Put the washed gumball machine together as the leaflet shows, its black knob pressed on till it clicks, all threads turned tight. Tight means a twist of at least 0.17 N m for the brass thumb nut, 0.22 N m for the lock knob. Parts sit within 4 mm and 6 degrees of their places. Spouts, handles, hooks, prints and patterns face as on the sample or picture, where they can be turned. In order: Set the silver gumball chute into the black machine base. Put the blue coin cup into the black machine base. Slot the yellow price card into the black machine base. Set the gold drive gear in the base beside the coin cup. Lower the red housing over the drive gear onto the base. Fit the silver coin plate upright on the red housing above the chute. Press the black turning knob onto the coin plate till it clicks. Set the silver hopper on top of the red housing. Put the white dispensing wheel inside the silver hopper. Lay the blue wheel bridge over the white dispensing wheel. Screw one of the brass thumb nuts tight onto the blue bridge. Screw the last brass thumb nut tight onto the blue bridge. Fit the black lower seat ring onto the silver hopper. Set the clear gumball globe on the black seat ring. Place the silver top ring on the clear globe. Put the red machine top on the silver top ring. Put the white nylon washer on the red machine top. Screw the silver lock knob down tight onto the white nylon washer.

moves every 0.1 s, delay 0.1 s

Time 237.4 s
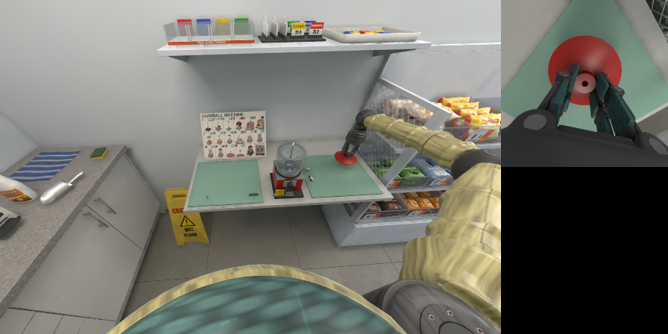C544 R641663447501600501555500417029e650580327 E486544

R453455476e510494487
R452455477e507497490
R452455478
R451456479
R452455482
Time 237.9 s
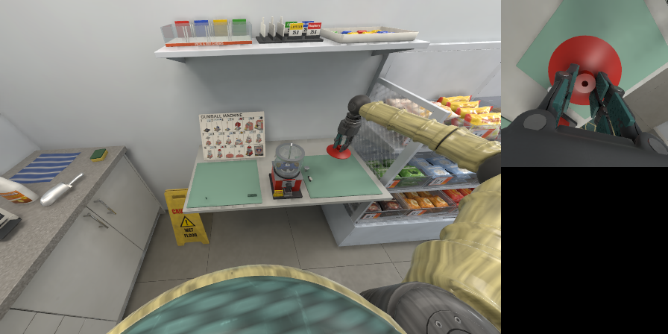C544 R616641434501600501555500417029e653575319 E486544

R452456484
R451458485
R449461486
R448465485
R447469484e493494509
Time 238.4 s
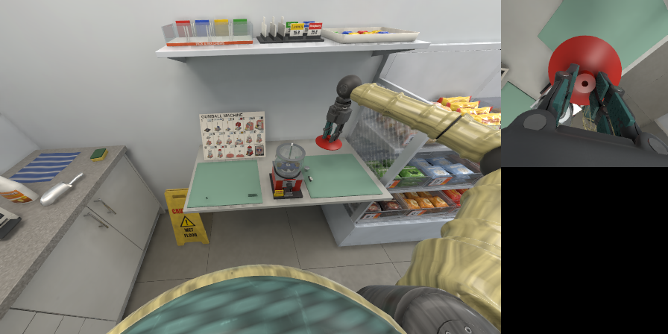C544 R593618426501600501555500417029e652569323 E486544

R446473483e492496510
R446477483e490494512
R447480483e488492514
R450484482e486493516
R459488484
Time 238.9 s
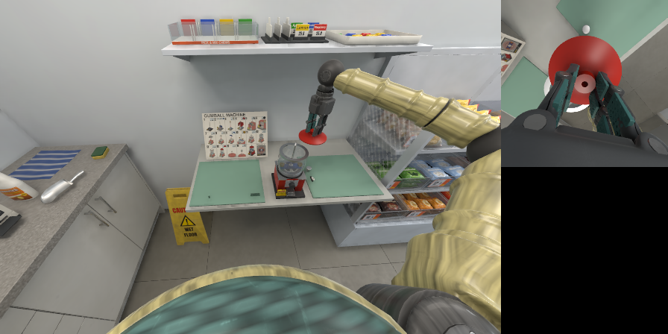C544 R569603418501600501556500417029e652564332 E486544

R467493487
R475502491
R482510494
R491513497
R497510499
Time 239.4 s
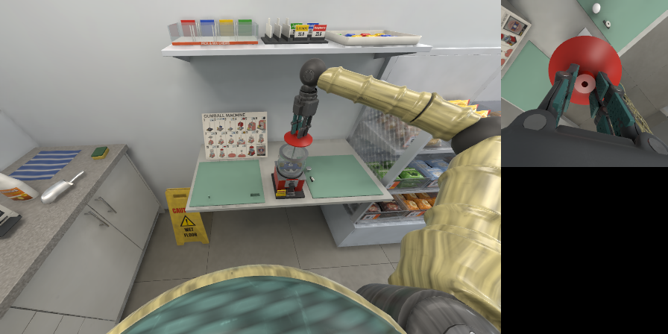C544 R552602411501600500555500417029e646562338 E486544

R501506500
hold
R499498499
hold
hold
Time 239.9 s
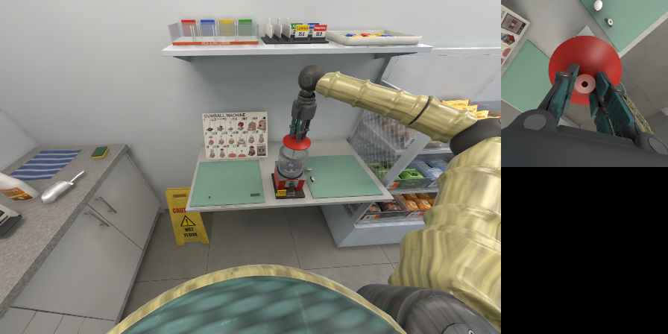C544 R552606411500600500555500417029e646563338 E486544

hold
hold
R500499500
R500498500
hold
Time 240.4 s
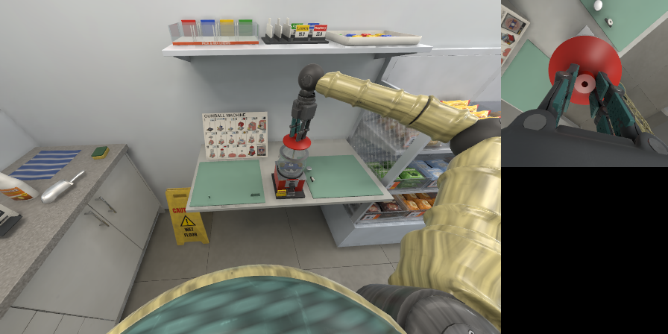C544 R552606411500600500555500417029e646563338 E486544

hold
hold
R499501499500500501500
R498502499499500502500
R499503499
R499504499
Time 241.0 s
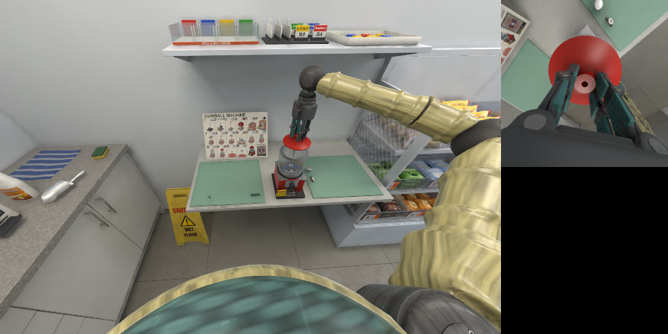C544 R552606411499600500555500417029e647563338 E486544

R499505499
R499505499
hold
hold
hold
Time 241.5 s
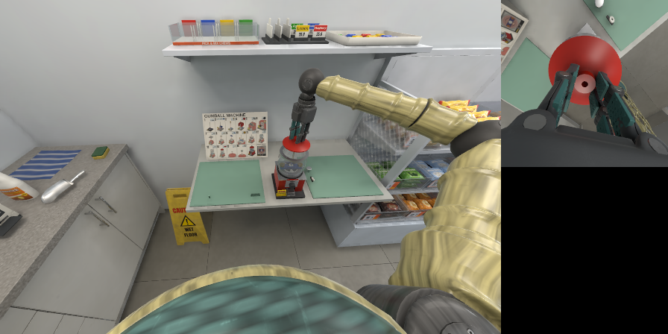C544 R552609411498600499555500417029e647564337 E486544

hold
hold
R498499499
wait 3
R499507500
R499515500
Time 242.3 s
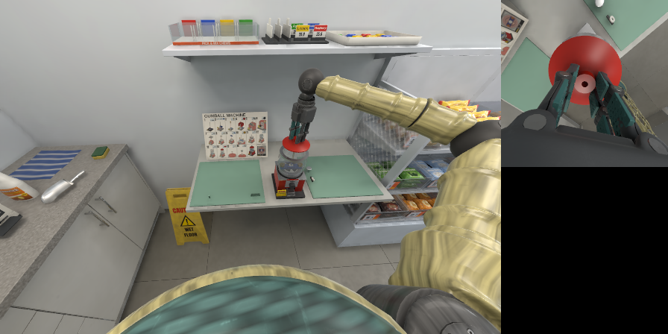C544 R552609411499600499555500417029e647564338 E486544

R500519499e502509499
R500517499e502509499
R499513499
R499509500
R499506500
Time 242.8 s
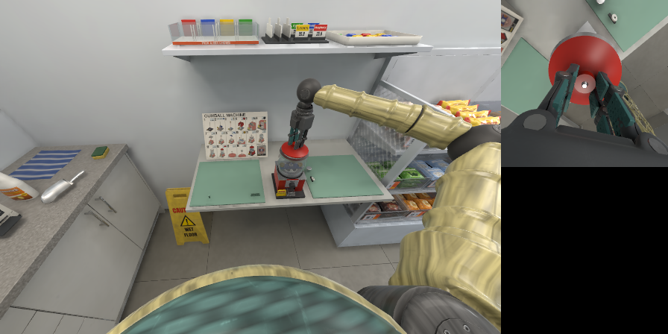C544 R551617411498600499555500417029e647567337 E486544

R499505500
hold
hold
R499500499500500500510
R499500499500500500508
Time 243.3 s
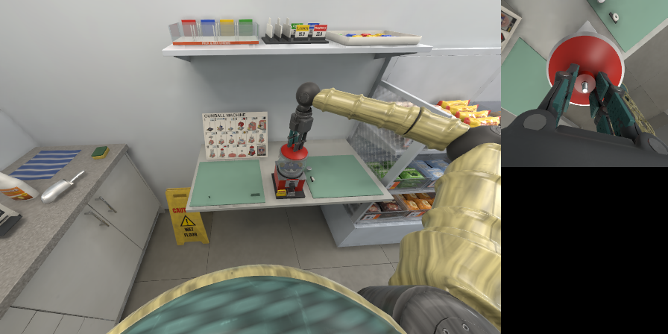C544 R551620411499600499555500417029e648568338 E486544

hold
hold
R500498500
R500489500
R499479499
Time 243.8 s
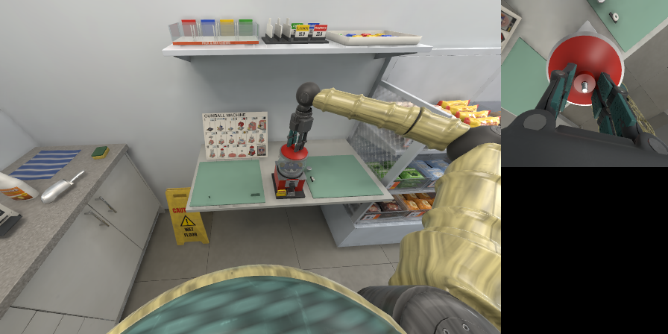C544 R552620411498600499555500417037e648568337 E486544

R499471499
R500469500500500500493
R504476502500501500500
R511490505500503500500
R524507511500506499500e507506493
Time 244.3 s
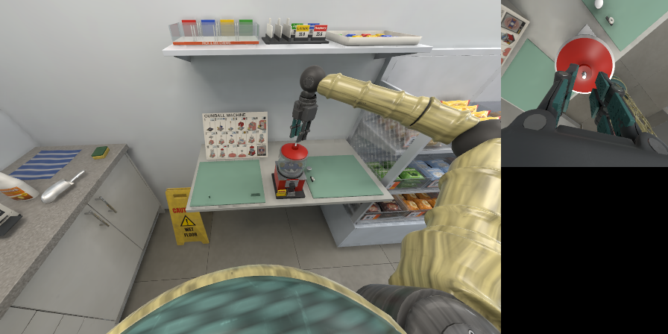C544 R553606412498600499555500416030e648563337 E486544

R536520515500509499500e512511488
R547529513500513499500e518514481
R553533509500517500500e521514476
R553537504500518499500e522514473
R550542500500518499500e520514474
